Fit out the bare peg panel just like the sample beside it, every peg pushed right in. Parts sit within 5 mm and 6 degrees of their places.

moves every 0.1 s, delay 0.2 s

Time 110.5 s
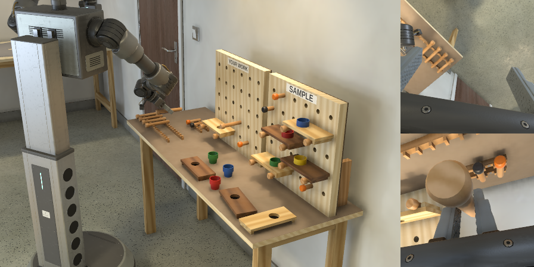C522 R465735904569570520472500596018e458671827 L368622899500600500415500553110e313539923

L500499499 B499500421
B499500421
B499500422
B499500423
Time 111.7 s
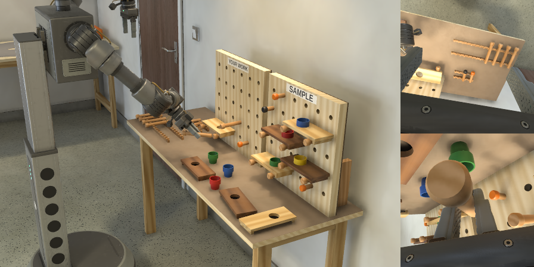C522 R498735819569570479529500596018e451671760 L416622868500600500458500591110e381539919

hold
hold
hold
hold
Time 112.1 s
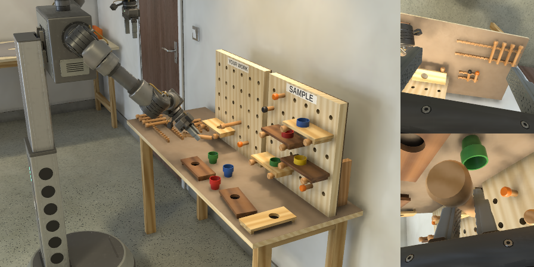C522 R498735817568570478531500595018e451671759 L416622867500600500460500592110e382539919

B500500500
R500504500e500504500 L500504500e500504500
R500511500e500512500 L499512500e500512500
R500520500e500520500 L499520501e500520500
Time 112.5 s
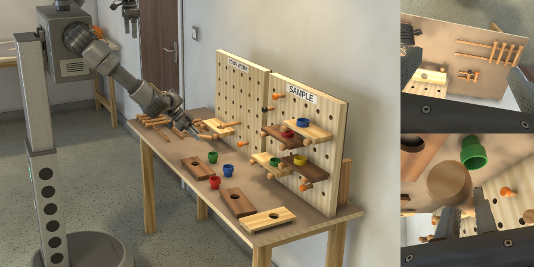C522 R498735816568570478531500595018e451671759 L416622867500600500460500592110e382539919

R500523500e500523500 L500523500e500523500
R500522500e500523500 L501521500e499522500
R500515500e500517500 L500515499e499516500
hold
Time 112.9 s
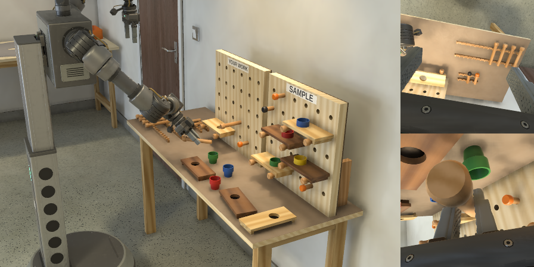C522 R498743816568570478531500595018e451680760 L416630867500600500460500592110e382548919

hold
hold
hold
hold
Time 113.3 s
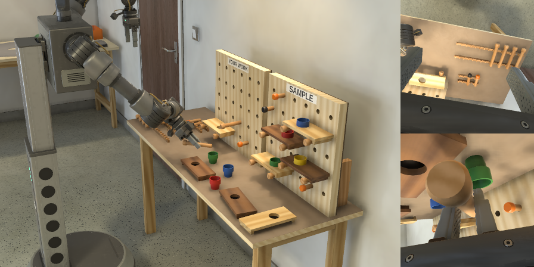C522 R498746816568570478531500595018e451682760 L416633867500600500460500592110e381550919

R507497498500497500500 L502504502500495499460
R515494494500493500500 L504508505501488499460
R526489490500487500500 L506514508502478498460
R535487487500482500500 L509520510503471497460
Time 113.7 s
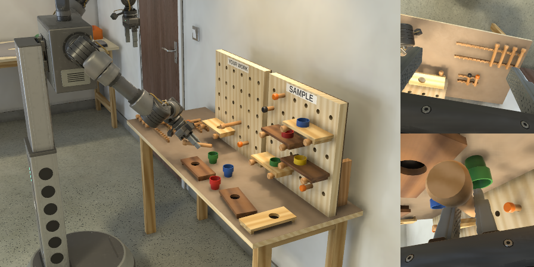C522 R499745816569569479529500596018e453680758 L416634868501600500456500590110e382550920

R545483482500478500500 L511526514504463496460
R549481479500475501500 L513529516505458496462
R551479478500473501500 L513530517505455497500e519514495
R551479479501473501500 L511530517506455497500e519512491
